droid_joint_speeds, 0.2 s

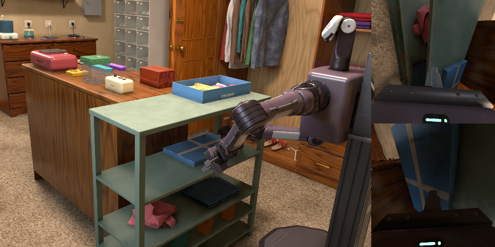R joints 19 -1 -43 81 23 -57 -70, 606 32 636, 68 10 -73, -73 0 -68, 0. L joints 84 87 -130 123 -1 -29 2, 443 311 649, 66 -11 -74, 74 0 67, 0. Torso joints 548. Base. Camera -475 1421 1362, 65 -68 -33, -71 -70 5

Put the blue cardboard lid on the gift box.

[0.24, -0.20, 0.17, -0.45, -0.22, 0.13, 0.06, 1.00, 0.00, 0.00, 0.00, 0.00, 0.00, 0.00, 0.00, 1.00, 0.000, 0.000, 0.000, 0.00]
